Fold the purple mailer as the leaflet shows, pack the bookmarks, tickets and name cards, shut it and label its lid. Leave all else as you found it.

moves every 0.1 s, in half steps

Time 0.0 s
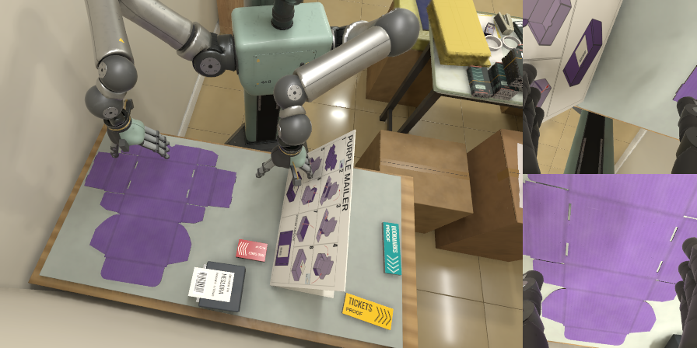C566 R416697352500600501599500513126t500425645i523574647m500574647r477574647e406617427 L524700338500600500401500486126t500576645i523426647m500426647r477426647e581619390

R502498501 L502498501
Rt500498499i500503499m500503499r500503499
Rt500490494i500510495m500510495r500510495
R501498504t500481487i500520489m500520489r500520489 L501498504
Rt500476482i500524484m500524484r500524484
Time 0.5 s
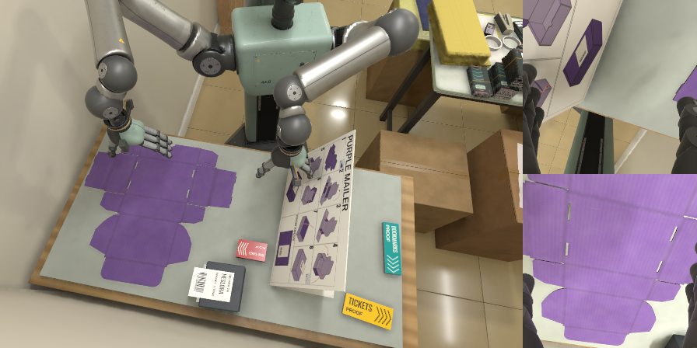C566 R416697352500600501599500513126t500418641i523582643m500582643r477582643e406617427 L524700338501600500401501486126t500576645i523426647m500426647r477426647e581619390

Rt500480484i500520486m500520486r500520486
hold
hold
hold
R516500500500494500500t500499500
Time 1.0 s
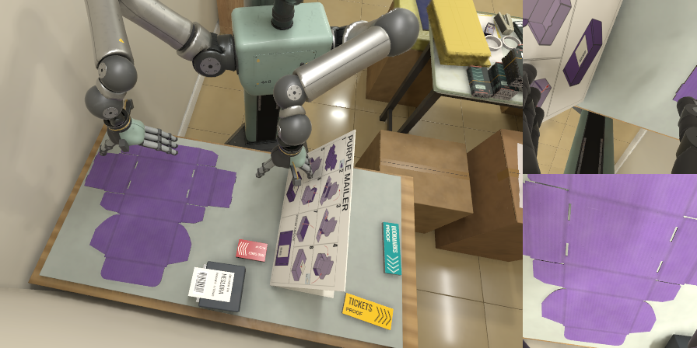C566 R416697352500600501599500513126t500398626i523602629m500602629r477602629e406617427 L524700338501600500401501486126t500576645i523426647m500426647r477426647e581619390

R591508484500466500500t500504504i500496503m500496503r500496503
R667518467500434500500t500508507i500492505m500492505r500492505
R691530463500418500500t500511509i500489507m500489507r500489507e534500397
R673540468500416500500t500512510i500489507m500489507r500489507e525522385
R640550474499418496500t500506504i500490506m500490506r500490506e527528390
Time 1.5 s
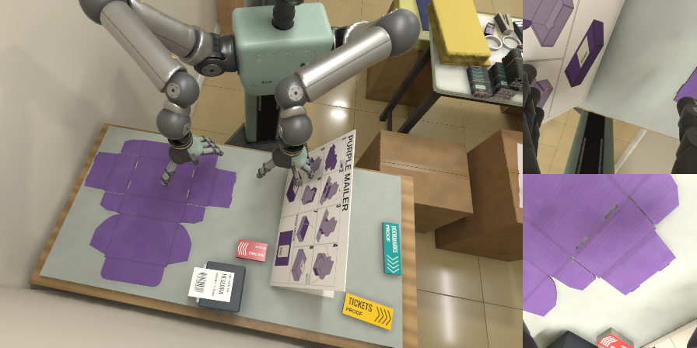C566 R457705343499600501571500570126t500408635i523591637m500591637r477591637e414617407 L525700338500600500401500486126t500576645i523426647m500426647r477426647e581619390

R613556481499416496500t500506504e529530402
R581558486499416496500e521536417
R556564492499422496500t500507505i500496502m500496502r500496502e509544430
R528574497500448498500t500501501i500499501m500499501r500499501e496550443
R508576500500478498500t500501501i500499501m500499501r500499501e494544458
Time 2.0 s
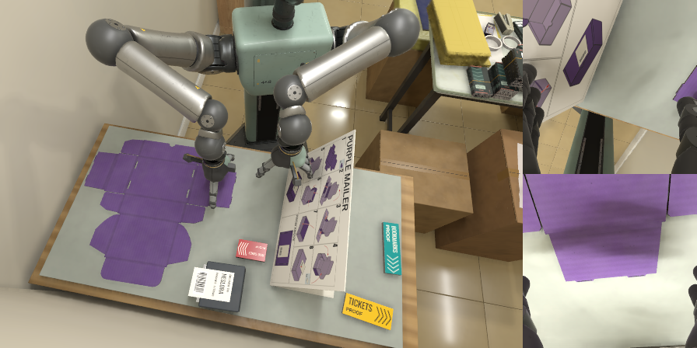C566 R473724339499600502517499599126t500414639i523584640m500584640r477584640e418626386 L524700338501600500401501486126t500576645i523426647m500426647r477426647e581619390

R502548501500494498500i500501500m500501500r500501500e494526477
hold
hold
hold
hold
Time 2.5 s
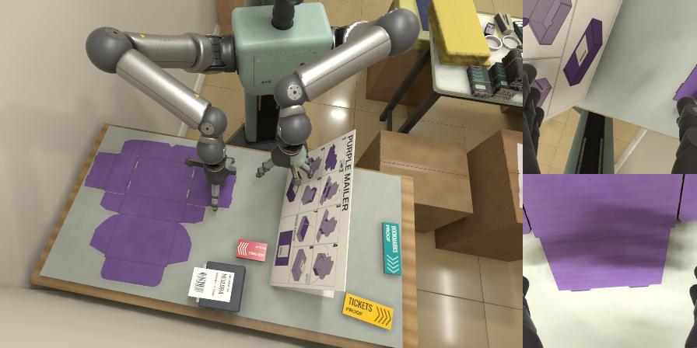C566 R473727339500600501515499599126t500413638i523585640m500585640r477585640e417630383 L524700338500600500401500486126t500576645i523426647m500426647r477426647e581619390

hold
hold
hold
hold
R503514503
R503530503t500502502i500497502m500497502r500497502
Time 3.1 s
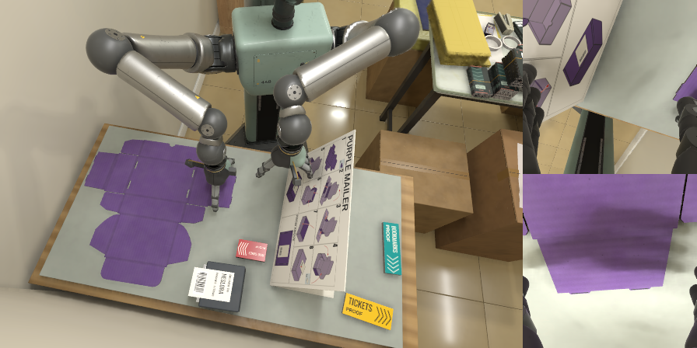C566 R473730340500600501515499599126t500413638i523585640m500585640r477585640e417630382 L524700338501600500401501486126t500576645i523426647m500426647r477426647e581619390

R502532501t500505504i500494504m500494504r500494504
R500520502t500506504i500494504m500494504r500494504
R501510504t500509505i500494504m500494504r500494504
Rt500509504i500493504m500493504r500493504
Rt500506503i500493503m500493503r500493503
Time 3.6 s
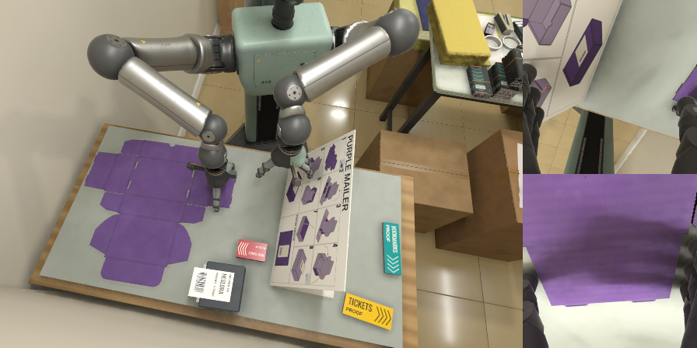C566 R473734340500600501516499599126t500420643i523578645m500578645r477578645e418632380 L524700338501600500401501486126t500576645i523426647m500426647r477426647e581619390

Ri500492502m500492502r500492502
Ri500493501m500493501r500493501
Rt500504501
Rt500500499i500495500m500495500r500495500
Ri500495500m500495500r500495500
Rt500499500i500499500m500495500r500495500
Rm500494500r500494500
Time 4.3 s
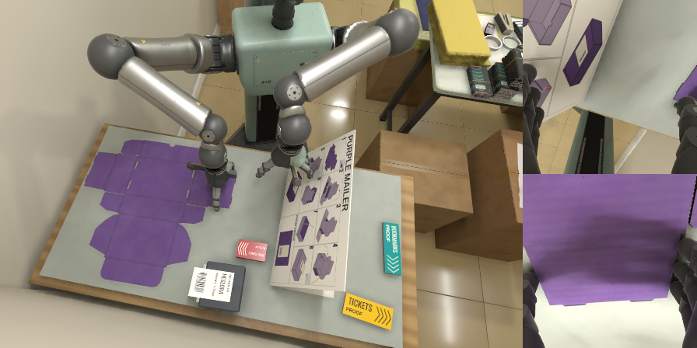C566 R473734340500600501516499599126t500421643i523569646m500568646r477568646e418632380 L524700338501600500401501486126t500576645i523426647m500426647r477426647e581619390

Rt500501501m500499501r500494501
Rr500494501
Rt500504502i500499501m500498501r500498501
Rt500508504i500497501m500495501r500497501
Rt500510504i500495501m500494501r500496501
R500502502i500496501m500494501
R501506496498502500500r500495501
R504506468500520500500t500508503e511514479
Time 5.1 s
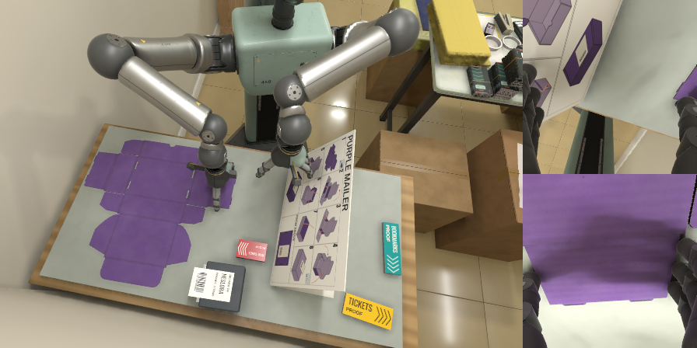C566 R473734339500600501516499599126t500422644i523568647m500567646r477565646e418632380 L524700338501600500401501486126t500576645i523426647m500426647r477426647e581619390

R507504436500540500500t500507503m500493502r500493502e519530460 L502500501
R504506423500552500500e525530459
R497506422500554500500e528522464
R485504423500554500500
R473504424500554500500
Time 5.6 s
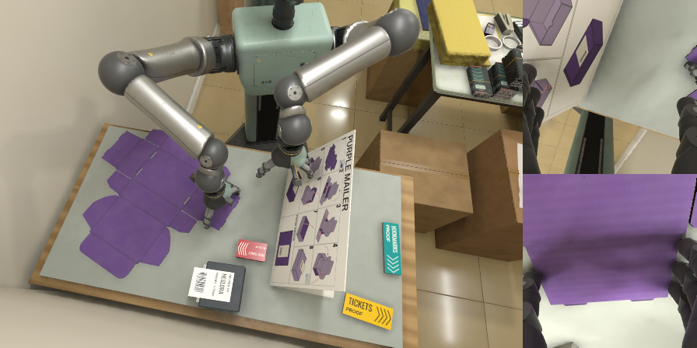C566 R472734320501600501556499583126t500423644i523569647m500567646r477566646e424637372 L525700338501600500401501486126t500576645i523426647m500426647r477426647e581619390

R462504431500556500500
R454504437500556500500
R445504444500556500500
R438506449500556500500
R432504459500554500500
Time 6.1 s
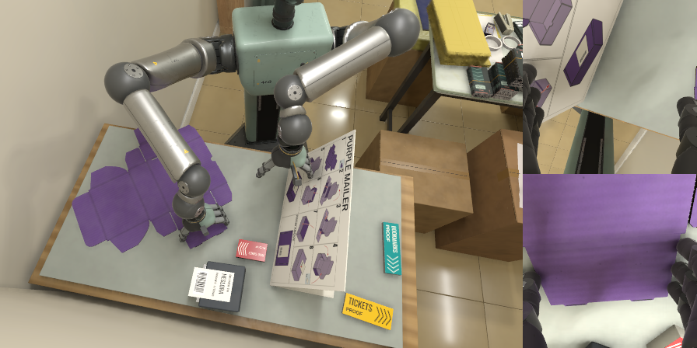C566 R459734303501600500589499545126t500423644i523569647m500567646r477565646e425641368 L525700338501600500401500486126t500576645i523426647m500426647r477426647e581619390

R428504468500552502500
R423506474500552502500
R425506479500550500500
R450506490500532500500t500505502i500496501
hold
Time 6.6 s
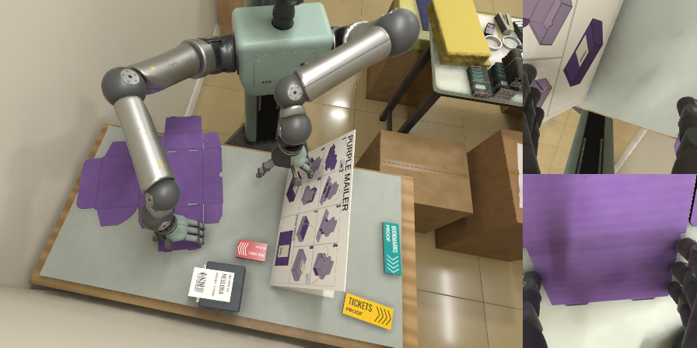C566 R442734297502600500600498506125t500423645i523569647m500566647r477565647e422645368 L524700338501600500401501486126t500576645i523426647m500426647r477426647e581619390

R495506503
hold
R490506502500506502500
R462506503500522502500
R429506503502540500500e483504508
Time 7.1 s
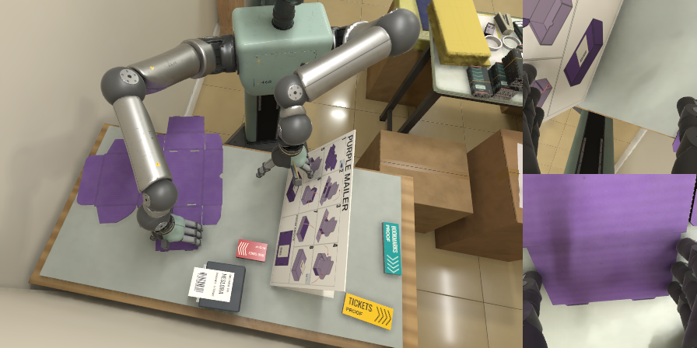C566 R439734297501600499600499499125t500424645i523568647m500566647r477565647e421645369 L525700338500600500401500486126t500576645i523426647m500426647r477426647e581619390

R415504506502550500500e477504514
R415504513500552502500t500507503i500497501m500495501r500496501e475502516
R416506521500550502500e472502519
R420506528500550502500e466506523
R423506538502550500500t500503501i500496501r500495501e462504530
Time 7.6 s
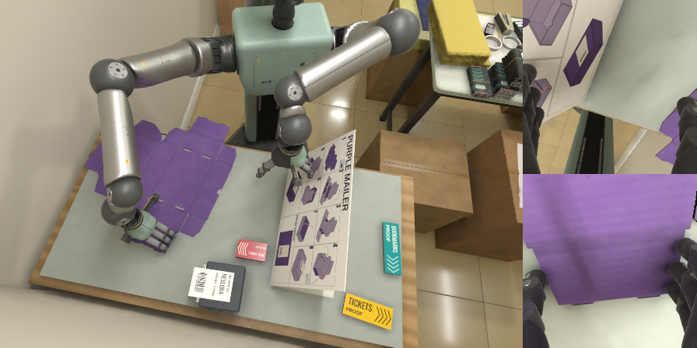C566 R418733300501600499589499455119t500428646i523568647m500564647r477564647e413644375 L525700338500600500401500486126t500576645i523426647m500426647r477426647e581619390

R425506547502550500500e460502537
R429506555500550500500e457498544
R434506559500550500500e456498548
R437506563500550500500e457500550
R441506568502548500500e460498555
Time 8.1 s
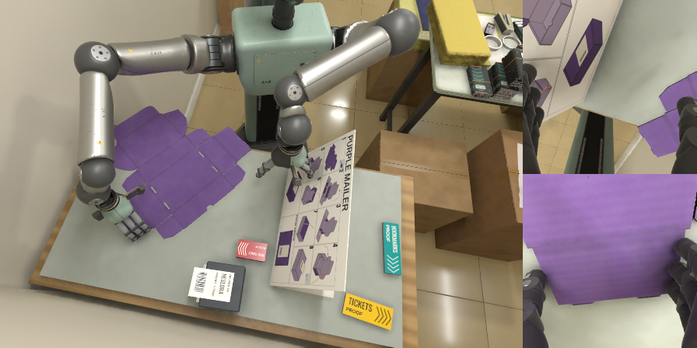C566 R400733314500600499561499420119t500428646i523567647m500564647r477564647e401643388 L524700338500600500401500486126t500576645i523426647m500426647r477426647e581619390

R448506573502548500500e463496559
R455506577500548500500e464494564
R469504582500548500500e467494568
R481504583502548500500e472494569
R488506583502548500500e472500571
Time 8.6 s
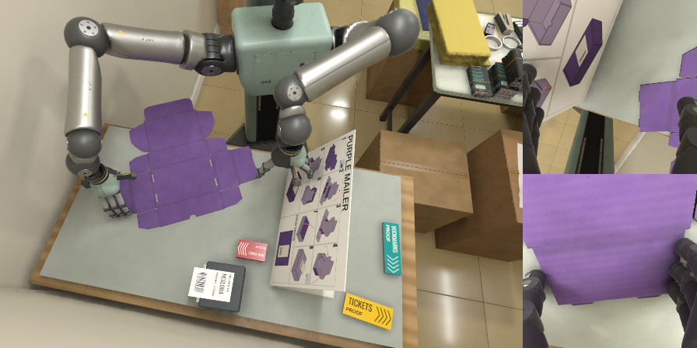C566 R390733331500600499525499403119t500428646i523567647m500564647r477564647e393641407 L524700338501600500401501486126t500576645i523426647m500426647r477426647e581619390

R488506585500548500500e477498574
R489506589500550500500e482496577
R492506586502546500500e485500572
R497506556501528498500i500498501m500496501r500494501
Rt500502501i500499501m500497501r500496501
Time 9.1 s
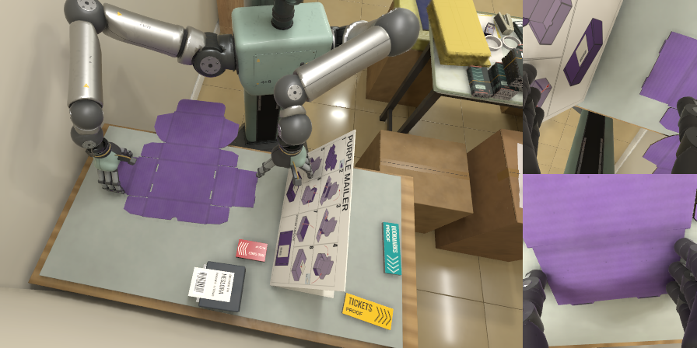C566 R388733353500600499483499401119t500428646i523566647m500564647r477564647e388640425 L524700338500600500401500486126t500576645i523426647m500426647r477426647e581619390

R501506506500504500500t500501500i500499500m500499500r500499500
Rt500499500i500501500m500501500r500501500
R501506506
Rt500499500i500502500m500502500r500502500
Rt500498499m500502500
Rt500495498i500504500m500504500r500504500
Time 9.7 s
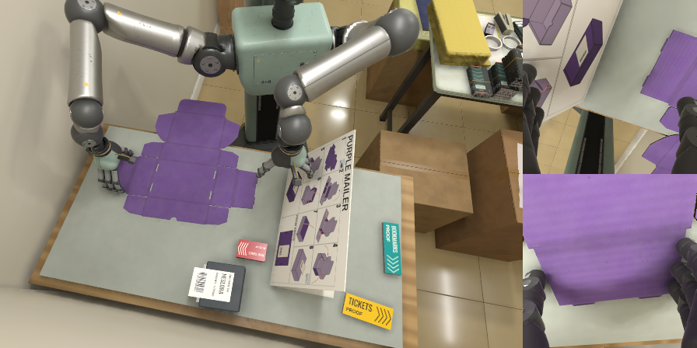C566 R388734353500600499482499402120t500428646i523568647m500566647r477566647e388640426 L524700338501600500401501486126t500576645i523426647m500426647r477426647e581619390

Rt500489494i500510497m500507500r500506500
Rt500484490i500515494m500517495r500517495
Rt500481487i500518491m500521491r500521491
Rt500487491m500519490r500519491
Rt500496497i500504497m500510494r500508495
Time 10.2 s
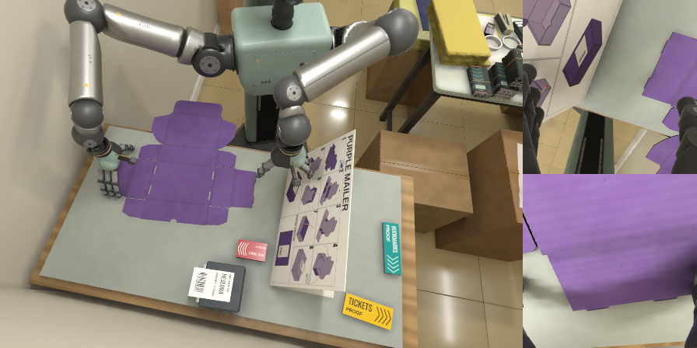C566 R388735353500600499482499402126t500409635i523587639m500589639r477589639e388640426 L524700338501600500401501486126t500576645i523426647m500426647r477426647e581619390

Rt500502502i500498501m500499500r500498501
Rt500504503m500495502r500495502
Rt500504503r500496502
Rm500497502
Rt500502502m500499501
hold
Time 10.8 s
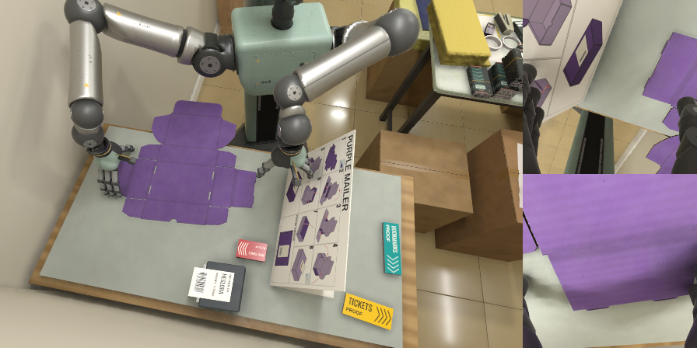C566 R388735353500600499482499402126t500414638i523584641m500585641r477585641e388640426 L524700338501600500401501486126t500576645i523426647m500426647r477426647e581619390

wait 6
R503498503
hold
hold
hold
R501462504500498500500t500506503i500495503m500495503r500495503e520464499
R505430505500494500500t500509505i500492505m500491505r500492505e536442504
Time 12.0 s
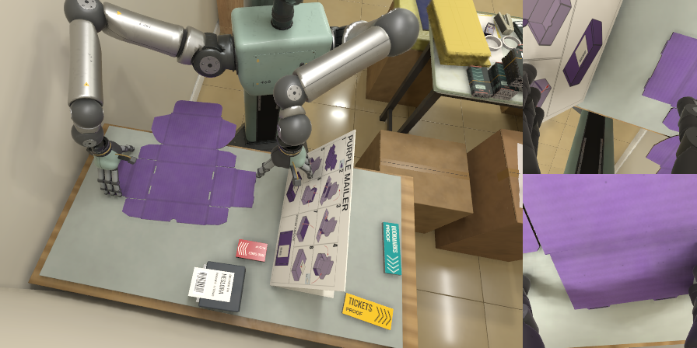C566 R388734353500600499482499402126t500414639i523584641m500584641r477584641e390637426 L524700338501600500401501486126t500576645i523426647m500426647r477426647e581619390

R531434511500478502500t500512505i500489505m500488505r500489505e531452509
R566460519500460500500t500511504i500488504m500488504r500488504e520472514
R610476529500452500500t500508502i500488502m500489502r500488502e513480518
R634486535500454500500t500504501i500490501m500491501r500490501e509486512
R591492527500472500500t500502500i500490500m500490500r500491500
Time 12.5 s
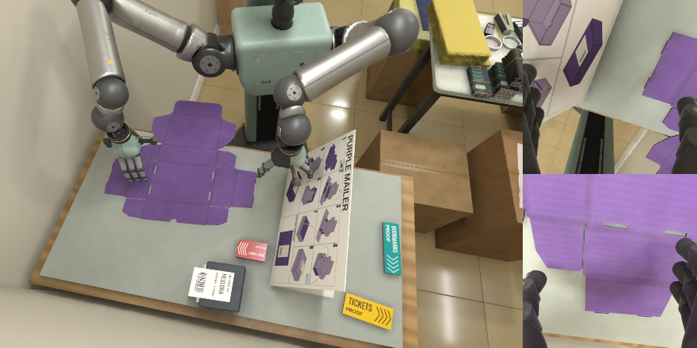C566 R409721358500600499516499401120t500428645i523566647m500567647r477567647e396628431 L524700338501600500401501486126t500576645i523426647m500426647r477426647e581619390

Rt500503500i500496500m500496500r500495500
Rt500507500i500496500m500496500r500495500
Rt500510500i500497500m500497500r500496500
Rt500504501i500499500m500499500r500499500
Rt500503501i500497500m500497500r500497500
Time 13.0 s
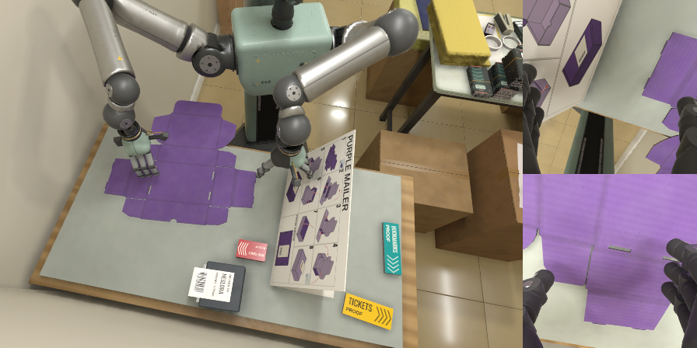C566 R413721359500600499520499402106t500436645i523559647m500560647r477559647e396628431 L524700338501600500401501486126t500576645i523426647m500426647r477426647e581619390

R505496503t500500499i500499500m500498500r500499500
Rt500504499
Rt500501499r500499500
Rt500505500i500497500m500497500r500497500
Rt500502500i500499500m500500499r500499500
Rt500504500i500499500m500499500r500499500
Rt500501500i500501500m500502500r500501500
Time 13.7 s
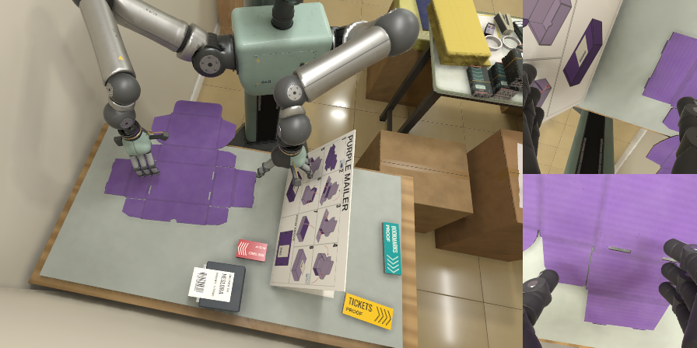C566 R414721359500600499520499402098t500441645i523557647m500557646r477557647e396628431 L524700338501600500401501486126t500576645i523426647m500426647r477426647e581619390

R502496501m500501500
R502492501t500499500
R502490501r500501500e499490496 Le501496494
R503486503e499488496
R501484504e499486496 Le502492491
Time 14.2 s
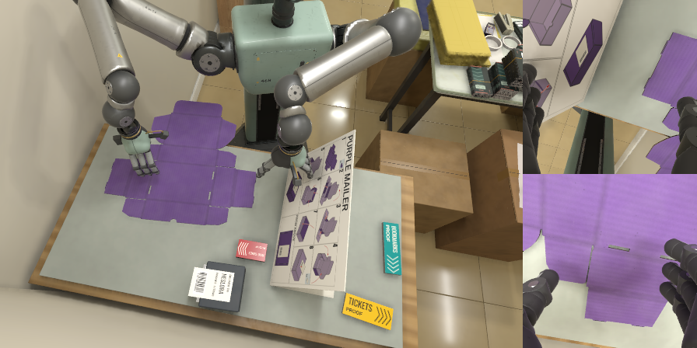C566 R414719359500600499520499402100t500441645i523558647m500558646r477558647e396626431 L524700338501600500401501486126t500576645i523426647m500426647r477426647e581618389

R500484502e499486496 L501502504e502494491
R500480502e499482496 Le501490489
R502478501e499478496 Le501490489
R502474501e501476496 Le503488489
R503472503e499474496 Le503488487
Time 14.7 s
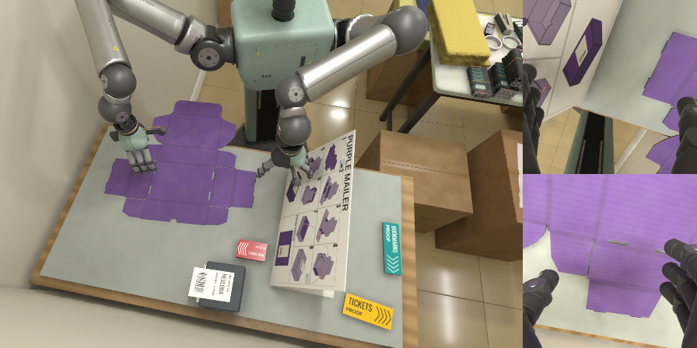C566 R414713359500600499520499402100t500440645i523558647m500558646r477558647e396621431 L524700338501600500401501486126t500576645i523426647m500426647r477426647e583615387

R501470504e499474496 Le503486487
R500468502e499470496 Le503486487
R500466502e501468496 Le502484485
R503464503e501466496 Le502484485
R503462503e499464496 Le502482485
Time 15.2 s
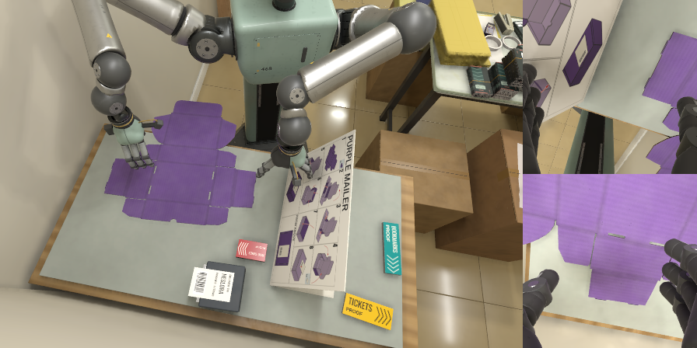C566 R414704359500600499520499402100t500440645i523558647m500558646r477558647e396612431 L524700338501600500401501486126t500576645i523426647m500426647r477426647e584611384

R502460501e499462496 Le502482483
R500460502e499462494 Le500482484
R501458504e501460496 Le500482484
R503456503e501458496 Le500480484
R503456503e501458496 Le498480484
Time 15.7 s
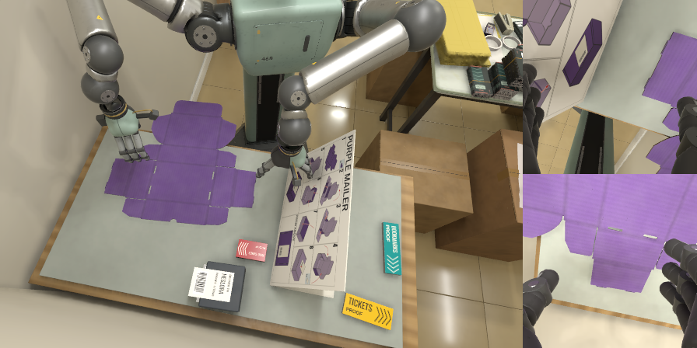C566 R414693359500600499520499402100t500440645i523558647m500558646r477558647e396601431 L524700338501600500401501486126t500576645i523426647m500426647r477426647e584605379

R502454501e501458496 Le498480484
R500454502e501458496 Le498482484
R500452502e501456496 L500498502e498482484
R501452504e501456498 Le496482484
R503450503e501456498 Le497482486
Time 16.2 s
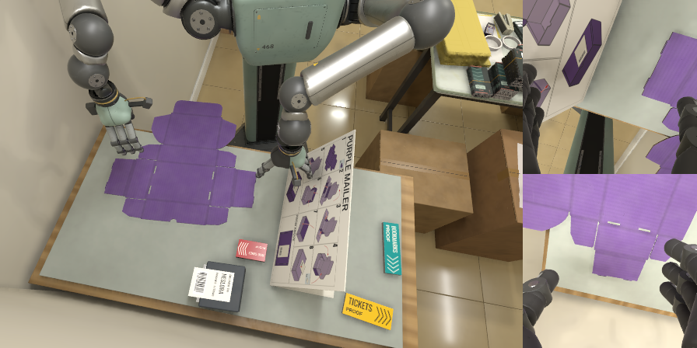C566 R414680359500600499520499402100t500440645i523558647m500558646r477558647e396589431 L524700338501600500401501486126t500576645i523426647m500426647r477426647e584600375

R503452503e501458496 Le497484486
R502454501e501458496 Le497482486
R500456502e501458496 Le495482487
R500456502e501458496 Le495484487
R503456503e501460496 Le495484487
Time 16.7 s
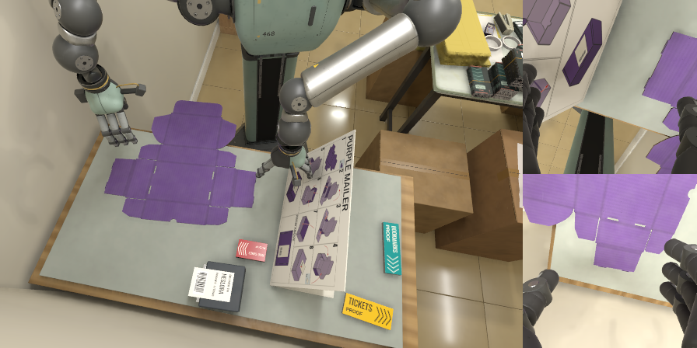C566 R414668359500600499520499402100t500440645i523558647m500558646r477558647e396578432 L524700338501600500401501486126t500576645i523426647m500426647r477426647e583595372

R503458503e501460494 Le495484489
R503458503e501460494 Le495484489
R500458502e501460494 Le493486487
R500456502e501460494 L500498502e493486489
R503458503e501460494 Le493486489
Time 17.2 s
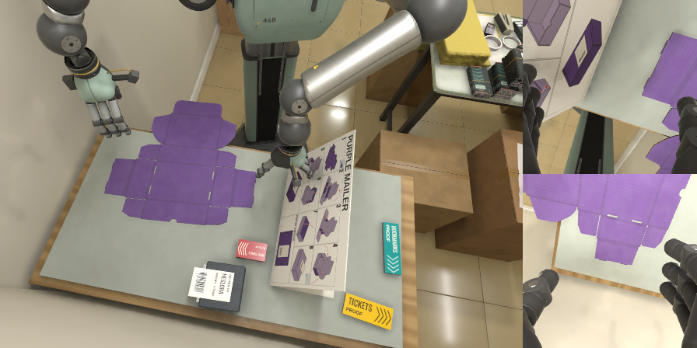C566 R413657359500600499520499402100t500440645i523558647m500558646r477558647e396566432 L524700338501600500401501486126t500576645i523426647m500426647r477426647e582590369

R503460503e499460494 Le493486489
R503460503e499460494 Le491486490
R503460503e499460494 Le492486492
R501462504e499462494 Le492484492
R501464504e498462492 Le492486494
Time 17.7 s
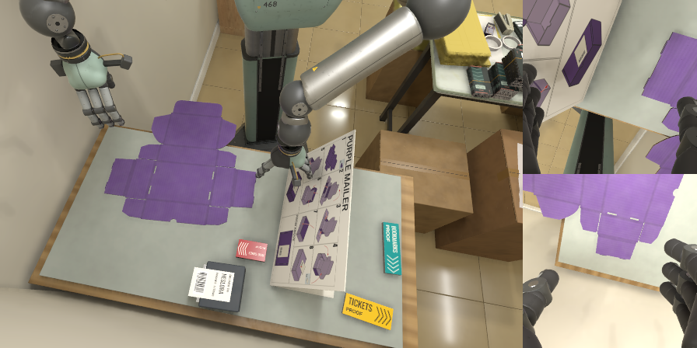C566 R414647359500600499520499402100t500440645i523558647m500558646r477558647e396555431 L524700338501600500401501486126t500576645i523426647m500426647r477426647e580586367

R503466503e498466492 L501496504e494488493
R503468503e501468494 Le495490495
R503470503e501472494 L502498501500498502500e495492495
R503472503e501474496 Le495492497
R503474503e501478496 Le495494497
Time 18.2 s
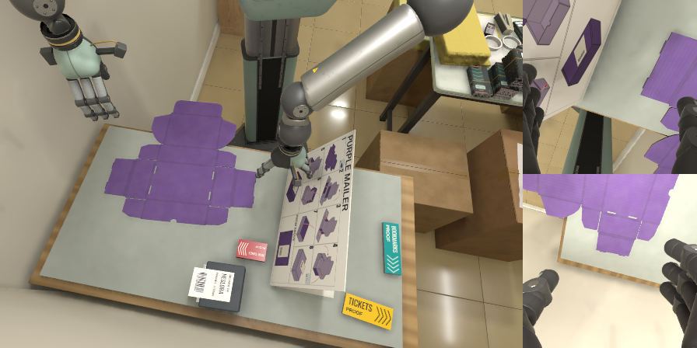C566 R414639359500600499520499402100t500440645i523558647m500558646r477558647e396547431 L524700338500600500401500485126t500576645i523426647m500426647r477426647e579583365

R501476504e501480496 Le493496498
R501478504e501482494 Le493496498
R501482504e501484494 L501496504e495496497
R503484503e501486494 Le495498497
R503488503e501490494
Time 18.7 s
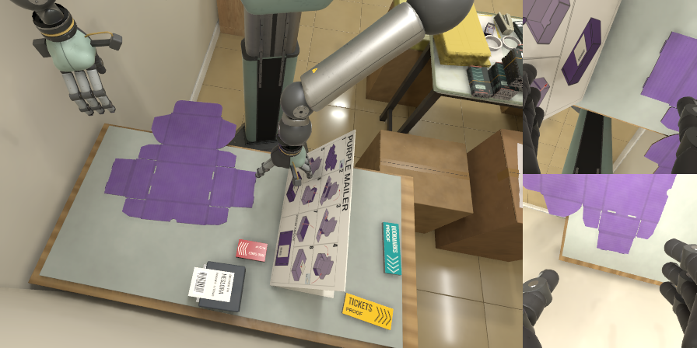C566 R414634359500600499520499402100t500440645i523558647m500558646r477558647e396542431 L524700338500600500401500485126t500576645i523426647m500426647r477426647e578582365

R502490501e501492494
R503492503
hold
R501496504
hold
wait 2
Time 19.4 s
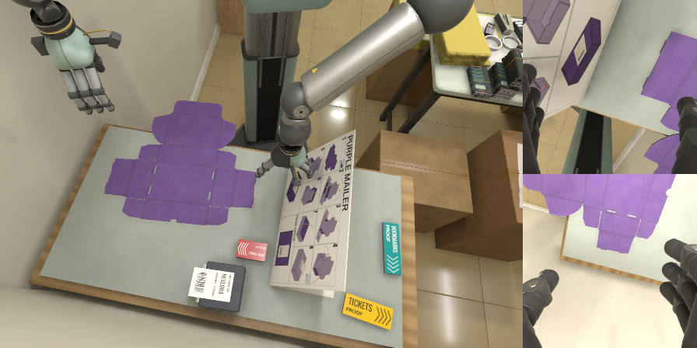C566 R414634359500600499520499402100t500440645i523558647m500558646r477558647e396541431 L524700338500600500401500485126t500576645i523426647m500426647r477426647e578581364

B500501498
B499503491
B499507481
B498512470
B498516460
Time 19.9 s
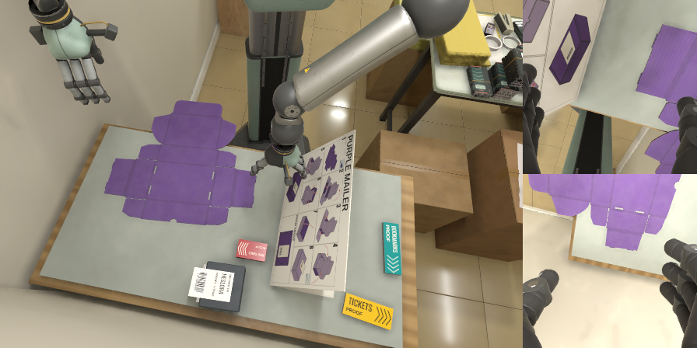C566 R410634368500600499513499401100t500440645i523558647m500558646r477558647e397541439 L519700339500600500400500492126t500576645i523426647m500426647r477426647e576581362

B497519451
B497522443
B497524436
B497526431
B497528427
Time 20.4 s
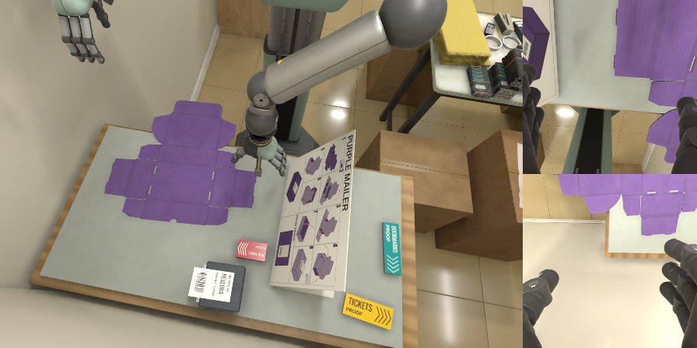C566 R405634399500600499489499401100t500440645i523558647m500558646r477558647e408541470 L504700345500600500401500516126t500576645i523426647m500426647r477426647e565581355

B496530423
B496530421
B497530422
B497529424
B497528426
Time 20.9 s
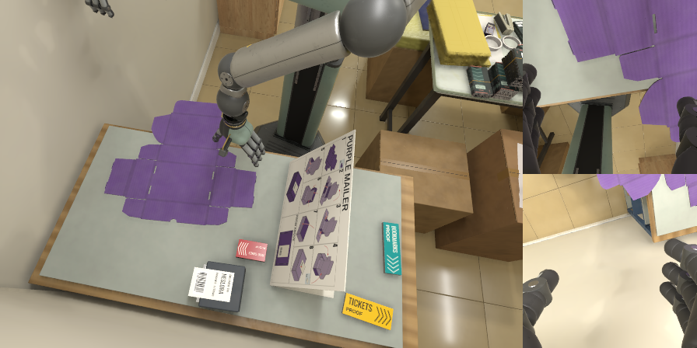C566 R407633435500600499463499407100t500440645i523558647m500558646r477558647e432541505 L489700357500600500409500542126t500576645i523426647m500426647r477426647e548581349

B497526432
B497524437
B497521445
B497518452
B498514462
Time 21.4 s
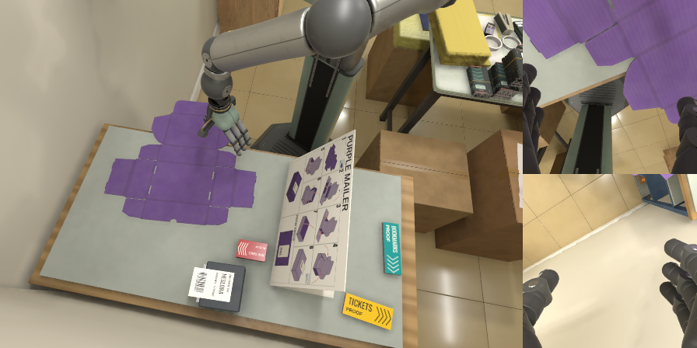C566 R418633465499600499442499419100t500440645i523558647m500558646r477558647e457541526 L478700370500600500422500562126t500576645i523426647m500426647r477426647e534581349

L502498500 B498510472
B499507482
hold
hold
hold
